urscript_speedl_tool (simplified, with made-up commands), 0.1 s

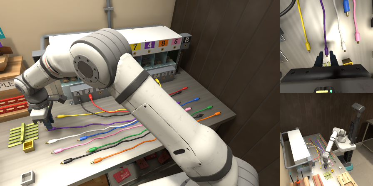R -348 572 425, 0 100 0, 19 0 -98, 21. Base. Camera 615, 5 65 75, 100 -7 0

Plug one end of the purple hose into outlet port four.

speedl(in_tool([0.001, 0.000, 0.070, 0.00, 0.00, 0.00]), a=5)
rq_move(206)
set_base([0.000, 0.000, 0.00])
